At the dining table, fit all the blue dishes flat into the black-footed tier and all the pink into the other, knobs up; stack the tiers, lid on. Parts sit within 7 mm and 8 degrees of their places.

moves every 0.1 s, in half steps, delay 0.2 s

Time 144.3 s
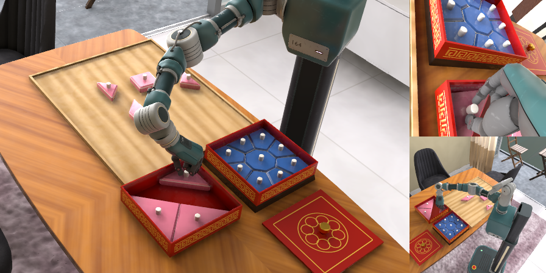C540 R512778540500600499600500503008t515530624i516561625m507545562r490543556l478542551e505724614

R502460503t500497500i500503500m500499507r500498506l501499503
R500444507500502500500m500500505r500499505l500500503
R490444521500508500500m500500505l500500502
R476458544500516500500e453480556
R462476567502526499500r500500501
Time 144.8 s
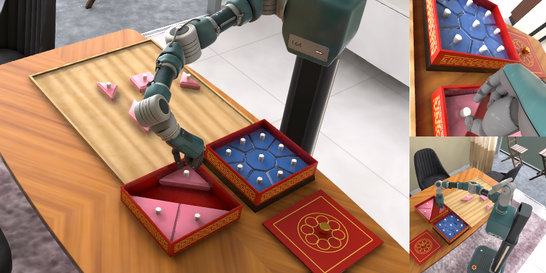C540 R512771540500600499600500503012t515527624i515566625m507543571r490540563l478540557e503722615

R453490585502532499500r500500501l500500501
R449498595500536500500
R447500598500538500500
R447500598502538499500l501499501e466490624
R446502597502538499500e475484621
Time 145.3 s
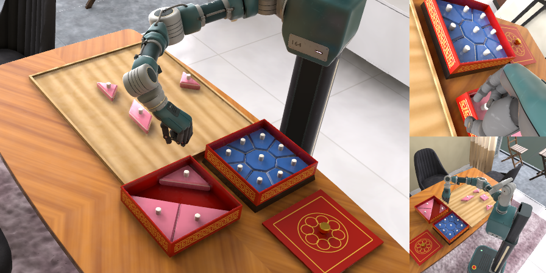C540 R500764561499600499597501476013t515527624i515567625m507544574r490540566l478540559e486721646

R446502597500536500500e485482621
R447500598500536500500
R447500598500536500500
R447500596502538499500
R450504589502534499500
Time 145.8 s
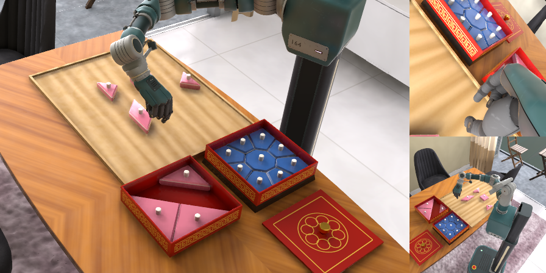C540 R487764584499600500585500447013t515527624i515567625m507544574r490540566l479539560e483718672

R458514579500530500500
R470524557500522500500
R483530532501512502500
R494526513
R500514504500502500500
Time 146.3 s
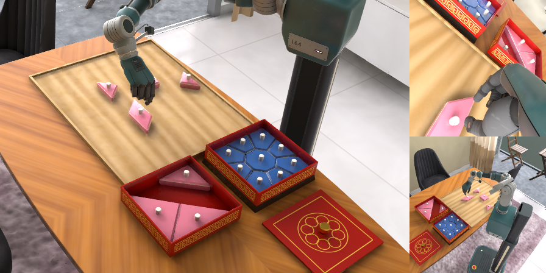C540 R475767606500600500566500425013t515527624i515567625m507544574r490540566l479539560e487712696

hold
R503500501500500500500
hold
hold
R503508501
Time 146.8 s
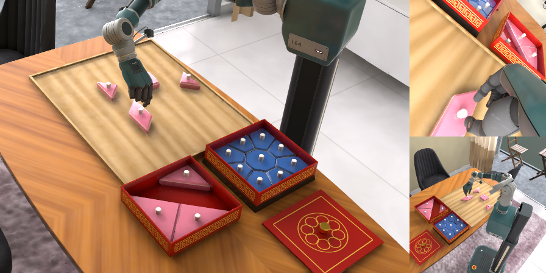C540 R474770607500600500565500424013t515527624i515567625m507544574r490540566l479539560e487712697

R503516501t500501500
R501524502t500503500i500497500r500500499l500500499
R500528500t500501500i500499500r500500499l500500499
R503530501t500502500i500499500
R503526501t500505499i500495499m500500498r500500498l500500498
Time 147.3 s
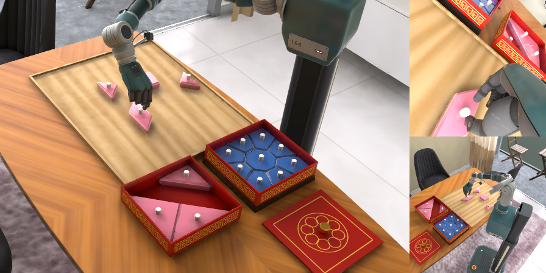C540 R474774607500600500565500424011t515528624i515565625m507544574r490540566l479539559e487713696

R503518501t500503500i500497500m500500501r500500501l500500501
R503512501m500500501r500500501l500500501
Rt500499501i500501501
Rt500501500i500499500
Rt501505499i501494499m500500498r500500498l501500498
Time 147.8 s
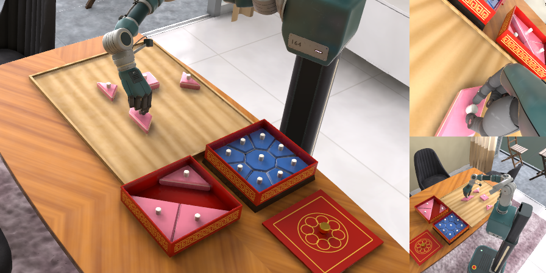C540 R474779607500600500565500424007t515531624i516563625m507543574r490540566l478539559e487714696

Rt500504500i500496500m499500500r500500501l501500500
R503502501t500499500i500497500r500500501
Rt500501500i500499500r500500501l500500501
Rt501506498i501495498m500500498r500501498l500500499
Rt501508498i501494498m500500497r500500497l500500497
Rt501508498i501493498r500500497
Rm500500497r500500497l501501497
